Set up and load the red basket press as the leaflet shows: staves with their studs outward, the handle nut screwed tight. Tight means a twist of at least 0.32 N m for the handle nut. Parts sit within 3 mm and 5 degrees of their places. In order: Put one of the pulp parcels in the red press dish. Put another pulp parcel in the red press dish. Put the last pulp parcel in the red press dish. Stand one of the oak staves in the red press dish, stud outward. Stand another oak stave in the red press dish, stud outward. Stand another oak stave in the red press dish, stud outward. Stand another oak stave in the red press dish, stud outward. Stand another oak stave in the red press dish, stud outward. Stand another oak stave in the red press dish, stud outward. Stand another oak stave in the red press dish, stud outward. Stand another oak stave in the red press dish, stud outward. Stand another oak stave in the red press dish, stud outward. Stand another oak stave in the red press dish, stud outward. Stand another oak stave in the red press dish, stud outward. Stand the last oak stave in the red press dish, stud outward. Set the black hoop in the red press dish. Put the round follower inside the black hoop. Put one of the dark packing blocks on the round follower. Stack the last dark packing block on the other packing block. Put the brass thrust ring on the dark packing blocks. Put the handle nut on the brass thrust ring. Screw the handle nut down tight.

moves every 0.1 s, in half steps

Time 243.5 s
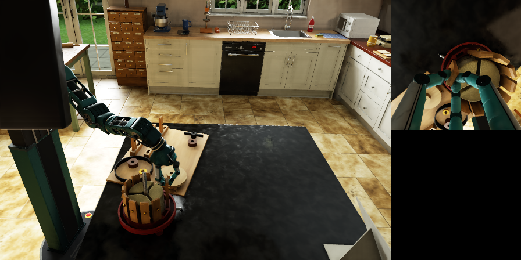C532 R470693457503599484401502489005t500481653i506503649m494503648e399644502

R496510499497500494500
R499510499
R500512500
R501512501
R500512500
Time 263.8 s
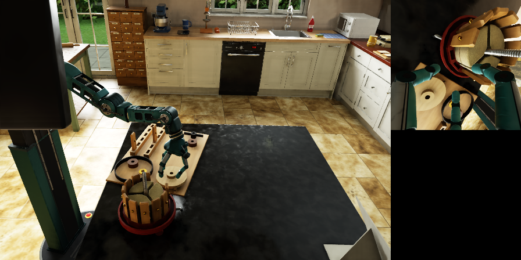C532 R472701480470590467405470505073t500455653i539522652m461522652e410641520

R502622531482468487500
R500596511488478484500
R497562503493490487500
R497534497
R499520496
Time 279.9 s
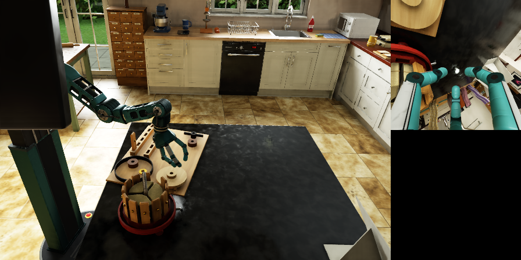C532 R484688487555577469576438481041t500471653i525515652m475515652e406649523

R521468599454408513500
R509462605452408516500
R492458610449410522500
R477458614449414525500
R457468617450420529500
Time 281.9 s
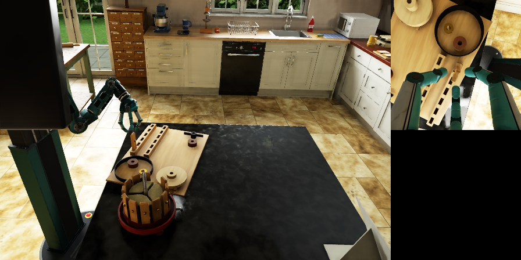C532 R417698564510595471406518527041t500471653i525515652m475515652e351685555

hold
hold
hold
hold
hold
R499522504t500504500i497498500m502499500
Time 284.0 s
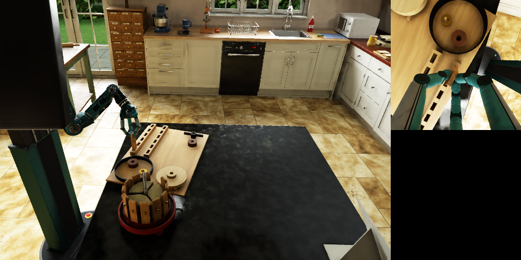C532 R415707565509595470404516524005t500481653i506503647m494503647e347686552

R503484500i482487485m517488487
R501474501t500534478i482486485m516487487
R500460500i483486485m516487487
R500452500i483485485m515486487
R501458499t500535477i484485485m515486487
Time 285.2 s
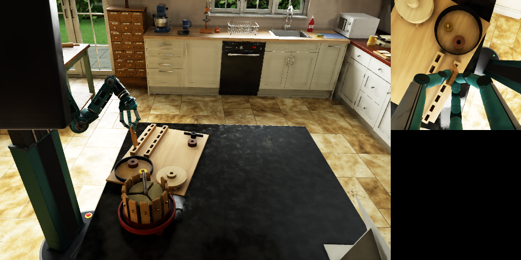C532 R416696566509595470404517524005t500481653i506503648m494503647e352685556

R503500500501502499500i489484489m520483480
R520500506514518492500t499535477i489484490m520483480
R542502512529538484500t499535477i490484490m519482480
R572502517543556475500t499535477i491484491m519482480
R593502516554568470500t499535476i491485491m519482479
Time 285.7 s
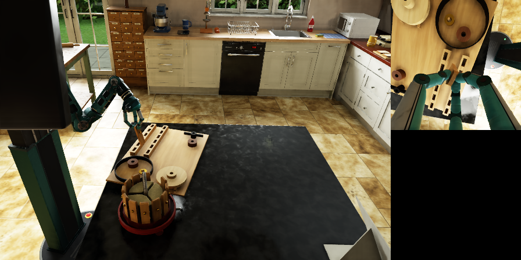C532 R424696568514598485416519550005t500481653i506503648m494503647e357684558

R606498512561574469500t499535476i492485491m519481479
R607494508566578470500t499535476i493485492m519481479
R605492502567578474500t499535477i493485493m519481479
R602494493568580481500t499535477i494485494m519480479
R596494485568582487500t499535477i495485494m519480479
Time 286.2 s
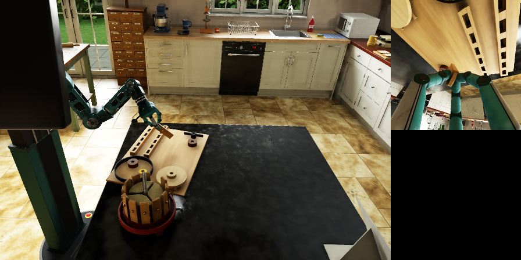C532 R450696571538590520465493594005t500481653i506503648m494504647e372679557

R590496478565582493500t499535476i495485494m519480478
R580498465564582500500t499535476i496485494m519479478
R573498455564584505500t499535476i497486495m519479478
R567496443562586507500t499535476i497486495m519479478
R563494433561586508500t499535476i498486495m519479477
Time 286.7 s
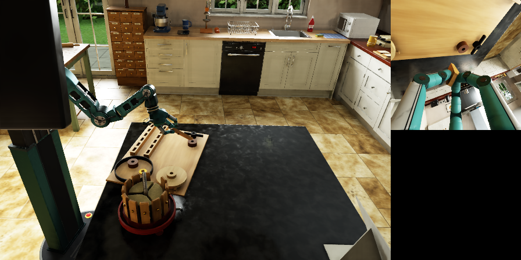C532 R474694561563572530540437567005t500481652i506503648m494504647e386672550

R559492420559588510500t499535476i498486495m518478477
R553492410558588511500t499535476i498486496m518478477
R540492403555590514500t499535476i498487496m518478477
R527494396552590516500t499535476i498487496m518477476
R510494390551590521500t499535476i498487496m518477476
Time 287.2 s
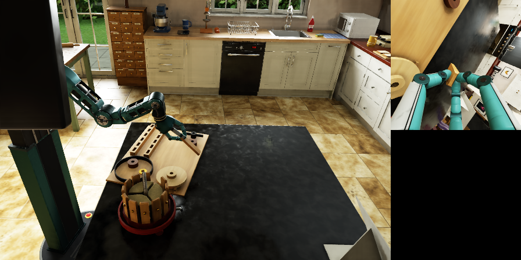C532 R487693537572569509569430482005t500481652i506504648m494504647e396664537

R496494384550590524500t499535476i498487496m518477476
R479494381549590525500t498535476i498487496m519477476
R465494381546590528500t498535476i498487497m519477477
R450494382545588529500t498536475i498487496m519477476
R440492383543588530500t498536476i498487496m519477476
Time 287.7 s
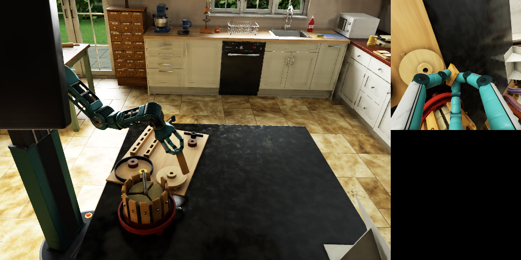C532 R480692505552585490535468412005t500481652i506504649m494504647e398658520

R431486386545588529500t498536476i498487496m519477476
R430482393543588525500t498536475i498487496m519477476
R437484400539582518500t498536475i498487496m519477476
R452488413532568510500t498536475i498487496m519477476
R469500436520542503500t498536475i498487496m519477476
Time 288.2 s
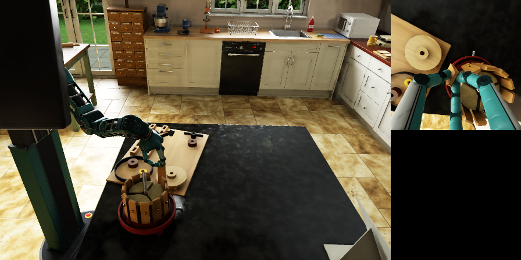C532 R463688478528596495466505406005t500481652i506504649m494503647e391654504

R481514460t498536475i498488496m519477476
R489518477500502500500t498536475i498488496m519477476
R495512486t500532480i475486477m522487480
hold
hold
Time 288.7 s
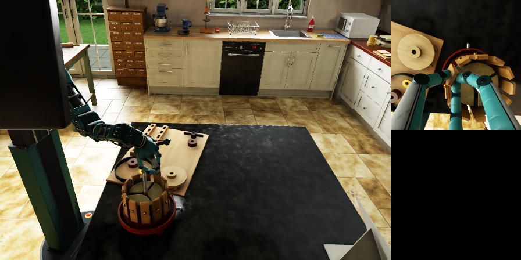C532 R460691471528596496459508409005t500481653i506503648m494504647e389653500

hold
Ri477486479m522487481
hold
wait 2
R499500501499500501500
R497502503494500503500
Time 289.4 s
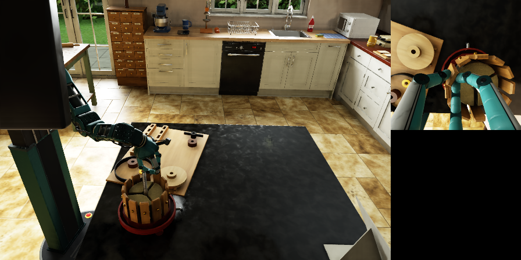C532 R459691471527596495459507409005t500481653i506503648m494503647e389653501

R497504506490500504500
R497508506491500503500
R500510503
R500512500
R500512500
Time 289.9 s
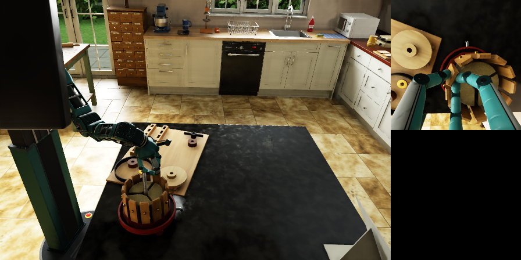C532 R459694472526596491459502409005t500481653i506503648m494503647e389655503

R500512500
R500512500
R500510500
R500510500
R500510500
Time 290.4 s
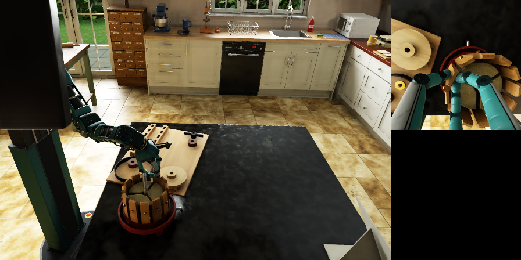C532 R459697472526596491459502409005t500481653i506503648m494503647e388656503

R499512501
R499508501
R500504500
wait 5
R500498500
hold
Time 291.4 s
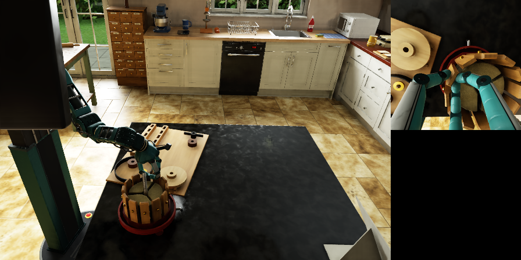C532 R459698472526596491459502409005t500481653i506503648m494503647e388657503

hold
Rt500532481i478487481m521487482
Rt500516493i489493492m511493492
Rt500499500i500500501m501500500
Ri501501500m499500500
Rt500499500i502501500m498501500
Rt500499499i502501499
Rt500498499i502501500m497502500
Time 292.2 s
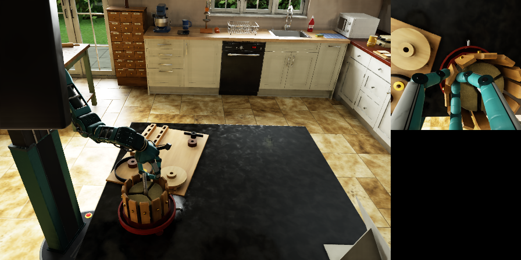C532 R459698472526596491459502409011t500477653i508505648m492505647e388656503

Rt500492499i514508502m488507503
Rt500487499i519511503m482511504
Rt500491500i517510503m484509504
Rt500496500m490506502
Rm495503501
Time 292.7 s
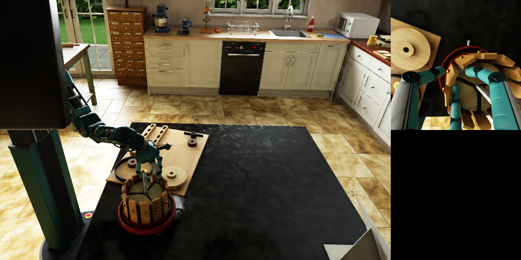C532 R459698472526596491459502409047t500466652i527516652m474515652e388656503

Rt500501500i502501501
Rm498501501
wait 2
R501498501
R500488500
R500472500
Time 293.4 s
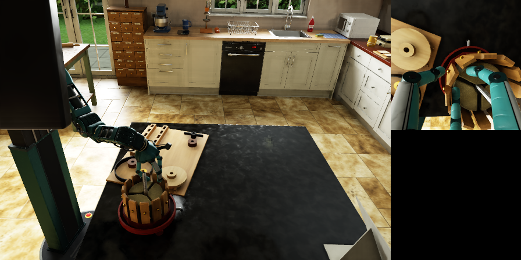C532 R459697472526596491459502409050t500467652i529517653m471517653e388656503

R499462501
R500458503
R497462511500498500500
R491464522497496500500
R481482546497500503500
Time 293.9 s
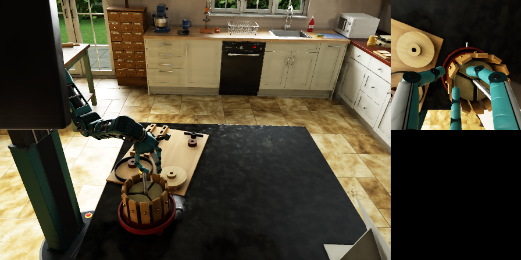C532 R459688474526596491460502408050t500467652i529517653m471517653e389656504

R471502567498504507500
R460528583501508513500
R453552587503510517500
R448570587504512521500
R443574582504514521500
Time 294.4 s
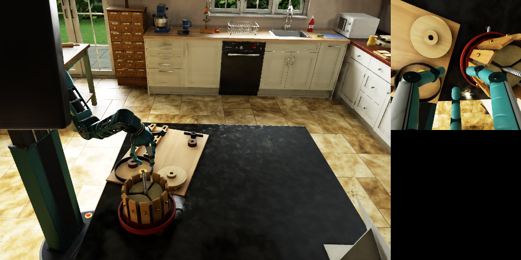C532 R449694493516598489455498411050t500467652i529517653m471517653e382669517

R441572580505514520500
R438572580507516516500
R436568584508518511500
R435562588507520507500
R439552584508522503500
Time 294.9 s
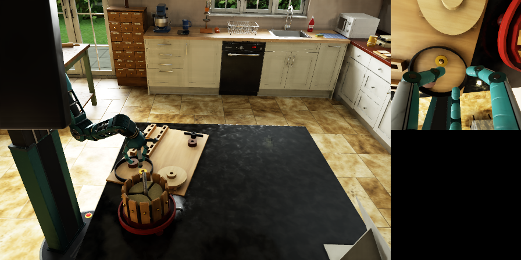C532 R431714517500600494441495419050t500467652i529517653m471517653e366681533

R448542575511522500500
R467526552510516499500
R485512522
hold
hold
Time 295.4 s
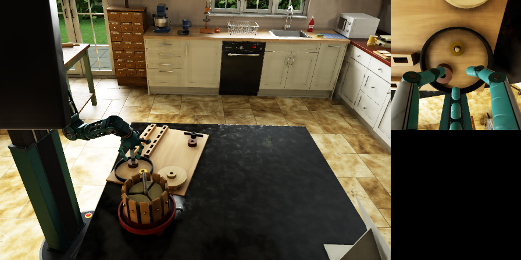C532 R423720528500600500432499426049t500467652i529517653m471517653e354685540

hold
hold
R499500501t500495502i505503501m496503501
Rt500474503i522513502m478513502
Rt500449497i546526496m454526496
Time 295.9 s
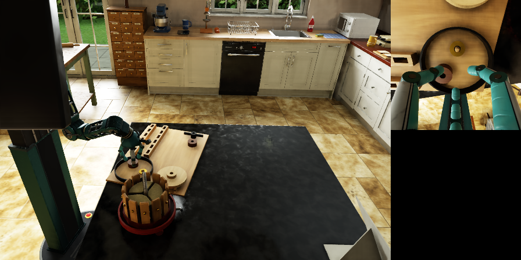C532 R423720528500600500433500426065t500459655i535520654m465520654e354685540

Rt500439485i554531487m446531487
Rt500453481i545526482m455526482
Rt500474486
Rt500489493
hold
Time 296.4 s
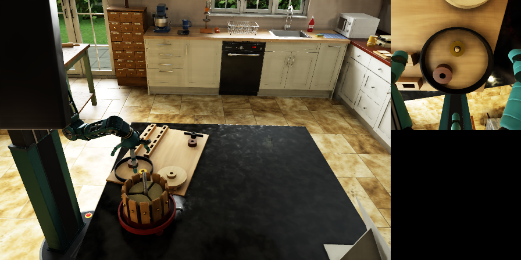C532 R423720528500600500433500426147t500397641i593554638m407554638e354685540

hold
Rt500499498
hold
hold
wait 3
R501538496501498499500
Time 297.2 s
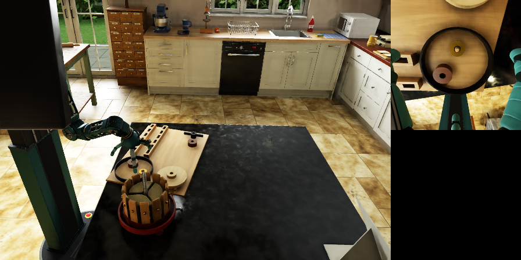C532 R423721528500600500433500426147t500392635i594554638m406554638e354685540

R503574494
R500570497
R500542497
R499520499
R500510500
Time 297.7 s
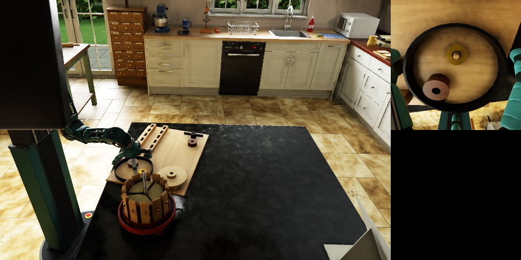C532 R423734527500600500433500426147t500392635i594554638m406554638e352686540

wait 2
R500500500
hold
Rt500504503i497498502m503498502
Rt500506505i495497503m505497503
Ri495497503m505497503
Rt500504503i495497503m505497503
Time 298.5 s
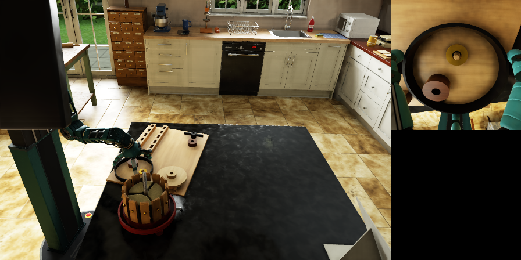C532 R423734527500600500433500426147t500397640i589552640m410552640e352686540

Ri495497504m505497504
Rt500514507i480488511m520488511
Rt500525510i464479514m536479514
Rt500529510i458476513m542476513
Rm541476513
Rt500528510
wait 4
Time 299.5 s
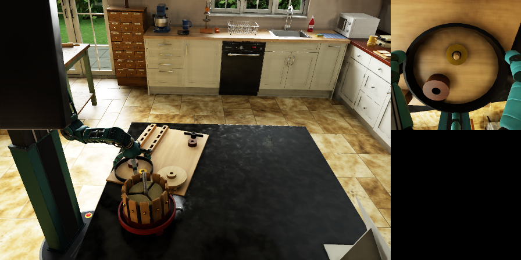C532 R423734527500600500433500425147t500398641i587550642m412551641e352686540

R501464501
R503422500504498501500
R513388488511496503500
R520378469515494507500
R532378450511498503500
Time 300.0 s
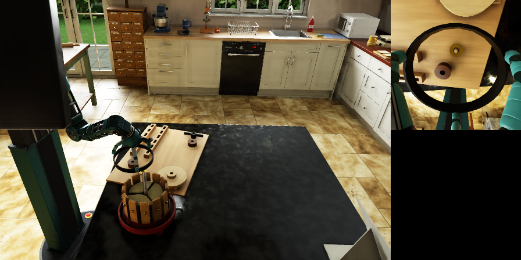C532 R426711524497600508436504424147t500399641i587550642m412551642e361683535

R544390436506506497500
R551398429500514492500
R552402425497516489500
R547406422496518487500
R542408417493520487500
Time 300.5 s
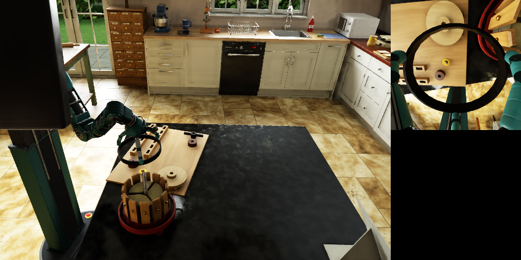C532 R439686504507600507427510433147t500399641i587550642m412551642e378672519

R536412410493520490500
R531416403493520493500
R526424397494522497500
R523434392494524500500
R528456385497528506500
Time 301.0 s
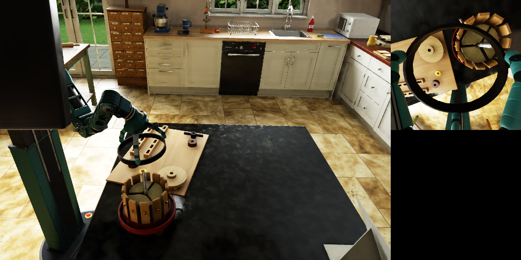C532 R447666477510599501415509448147t500399641i587550642m412551642e388656503

R530482382498530510500
R529524392501526513500
R521562407500522514500
R509586444498514510500
R503588477
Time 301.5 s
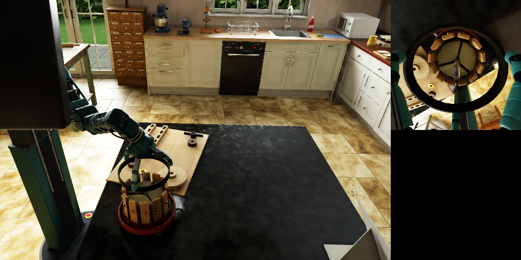C532 R452679454499600501406500466147t500399641i587550642m412551642e392641492

R499572499
R499546504
R499526504t500529510i460476513m540475513
R500518503i461476513m540475513
Ri461476513m540475513
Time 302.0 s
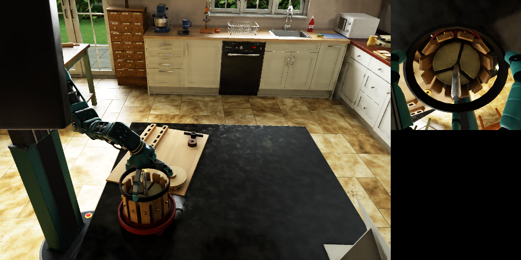C532 R452689454500600500406500466147t500399641i587550642m412551642e390646494

Ri461476513m540475513
Ri461476513m540475513
Ri461476513m540475513
Ri461476513m540475513
Ri461476513m540475513
Ri461476513m540475513
Ri461476513m540475513
Ri461476513m540475513
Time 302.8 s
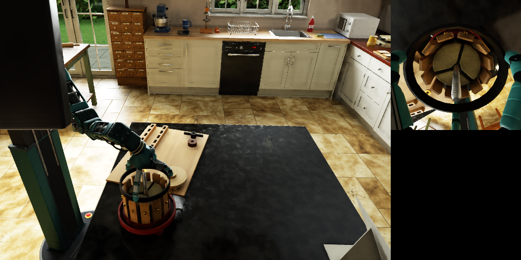C532 R452689454500600500406500466147t500399641i587550642m412551642e390646494

R497502500i461476513m540475513
R496506501i461476513m540475513
R496508501i461476513m540475513
R497508500i461476513m540475513
R499510501i461476513m540475513
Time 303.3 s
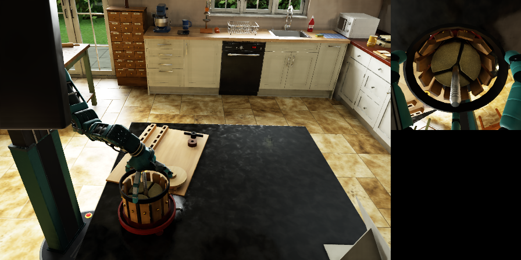C532 R451692454500600500406500466147t500399641i587550642m412551642e389647494

R499510501i461476513m540475513
R499508501i461476513m540475513
R500508500i461476513m540475513
R500506500i461475513m540475513
Ri461475513m540475513
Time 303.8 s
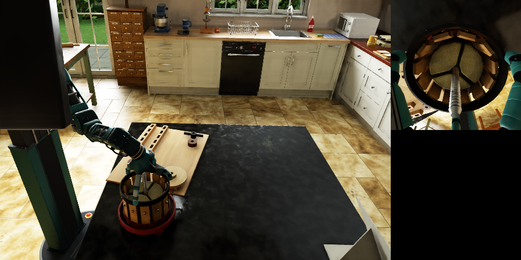C532 R451694454500600500406500466147t500399641i587550642m412551642e389648495

Ri461475513m540475513
Ri461475513m540475513
Ri461475513m540475513
R499504501i461475513m540474513
R499518501i461475513m540474513
R499528501i461475513m540474513
R499528501i461475513m540474513
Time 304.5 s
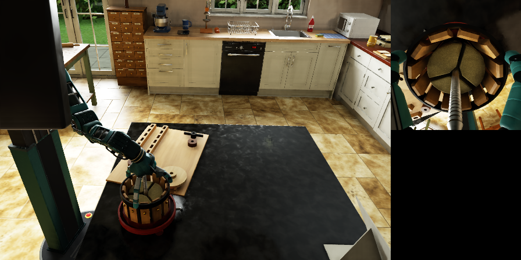C532 R451699454500600500406500466147t500399641i587550642m412551642e389648495

R500520500i461475513m540474513
R500512500i461475513m540474513
Ri461475513m540474513
R499500501i461475513m540474513
R499498501i461475513m540474513
Ri461475513m540474513
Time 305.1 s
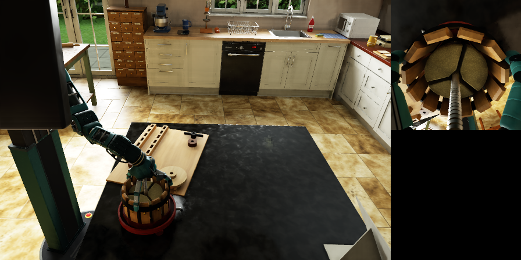C532 R451701454500600500406500466147t500399641i587550642m412551642e389649495

Ri461475513m540474513
R499500501t500514506i481488509m519487509
Rt500501500i500500501m500500501
R499498501t500499499i501500499m499500499
Rt500499499i501501499m499501499
Rt500497498i502501498m498501498
Rt500496497i504502498m496502498
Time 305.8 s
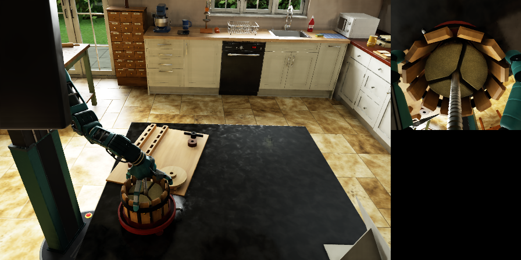C532 R451701455500600500406500466147t500397639i589551641m411551640e389649495

Rt500494495i506503497m494503497
Ri505503497
Rt500498498
hold
hold
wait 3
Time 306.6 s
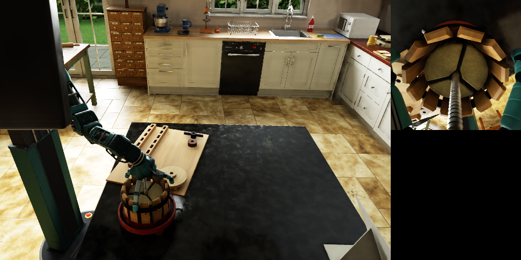C532 R451701454500600500406500466147t500392635i595555637m405555637e389649495

R500486500
R500462500
R501436499
R500420500
R500410500
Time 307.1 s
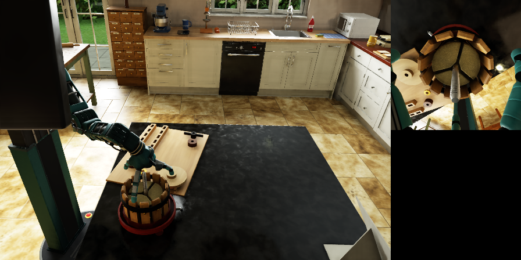C532 R451687454500600500406500466147t500392635i595555637m405555637e389647494

R500404500
R500426500
R500464500
hold
R500500500
hold
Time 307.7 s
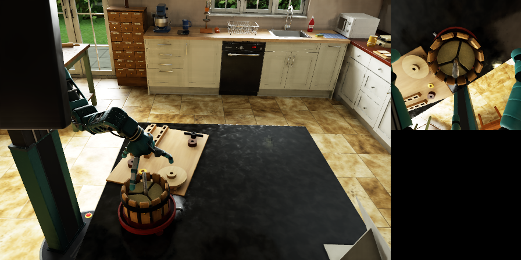C532 R451675454500600500406500466147t500392635i595555637m405555637e392642492

R521508513496498499500t500506505i494497503m506497503
R559522535490490496500t500511510i489494507m511494507
R588536560487484493500t500511510i489494508m510494507
R596546577486484491500t500510508i490494508m509495507
R589550589487484493500t500510507i490494508m510494507
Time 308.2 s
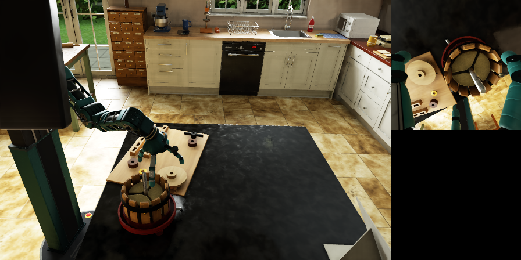C532 R467682465505600493410501457147t500404646i584548645m416549645e398643500

R576550599492486494500t500511506i489493507m511493508
R558552606499488496500t500510505i488493505m511494506
R535560611504492499500t500508503i489494503m510494503
R515570608507494502500t500506501i491495501m510494501
R495582602510496504500t500505500i490494500m511494500
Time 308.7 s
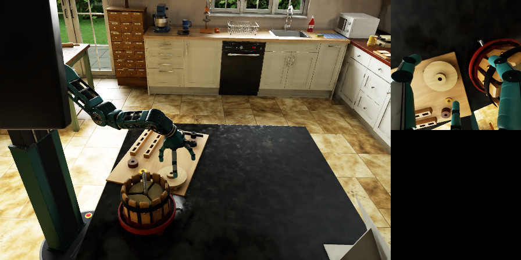C532 R480697492507599492414502449141t500418653i567539653m432539653e402650516

R480590592510496507500t500506500i490494500m510494500
R467590581508496509500t500508500i490494500m510494500
R468572559507496507500t500510500i490494500m510494500
R474546533506498506500t500509500i490494500m510494500
R486520514t500509500i490494500m510494500
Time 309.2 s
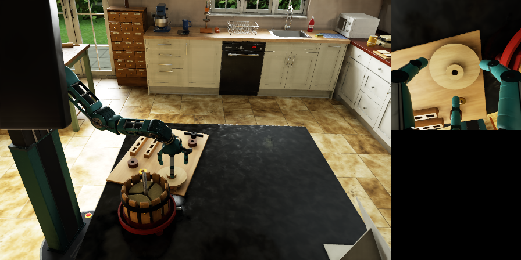C532 R473717511500600499416500446109t500431653i552530652m448530653e397661525

R496506504t500508500i490494500m510494500
Rt500509500i496497500m509495500
R500500500t500509500i496498500m504498500
Rt500510500i496498500m503498500
Rt500510500
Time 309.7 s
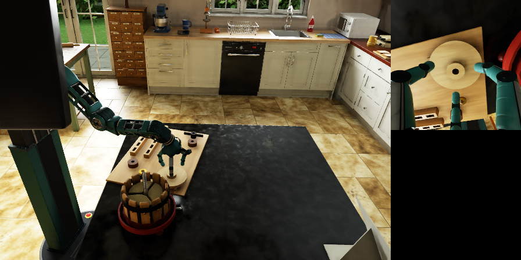C532 R473718511500600500416500446084t500445653i542524652m458524653e396661525

Rt500499500i499499500
Rt500506499i488493498m512493498
Rt500503500i499500500m501500500
Rt500505500
Rt500502500
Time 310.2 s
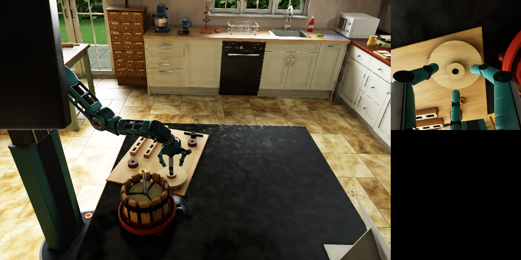C532 R473718511500600500416500446072t500453653i537522652m463522652e396661525

hold
hold
R497524503501502501500t500505500i496498500m504497500
R496548504503504500500
R496548504t500505500i496497500
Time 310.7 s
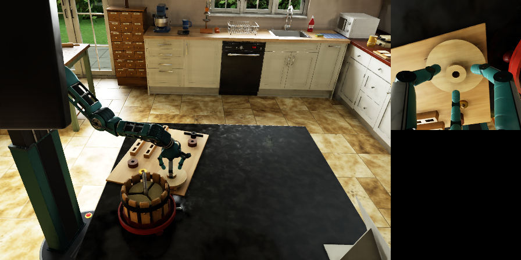C532 R472724512500600501415500448067t500458652i537521653m464521653e396662525

R497534500t500505500i496497500m504497500
R500520500t500505500i496497500m505497500
R500510500t500505500i496497500
R500502500t500505500i496497500m505497500
R500502500t500505500i496497500m505497500
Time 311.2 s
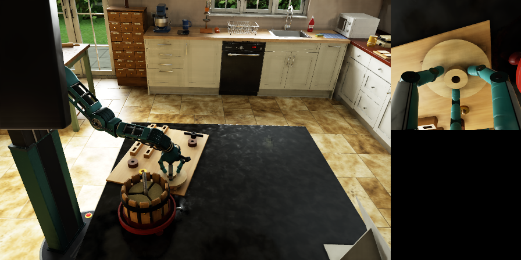C532 R472728512500600501415500448055t500464652i531518653m469518653e396662525

Rt500505500i496497500
Rt500505500i496497500m505497500
Rt500505500i496497500m505497500
Rt500499500i496497500
Rt500501500i499500500m501499500
Rt500513496i485492494m515491494
